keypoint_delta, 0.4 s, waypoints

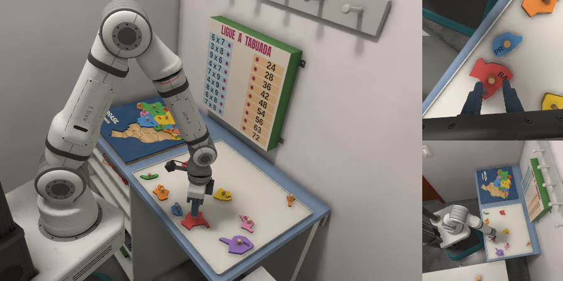R 32 760 730, 0 100 1, 11 -1 99, 30. Camera 1580, 6 57 82, 99 -10 0

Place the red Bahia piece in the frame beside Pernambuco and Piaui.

R500522499501499498502500498
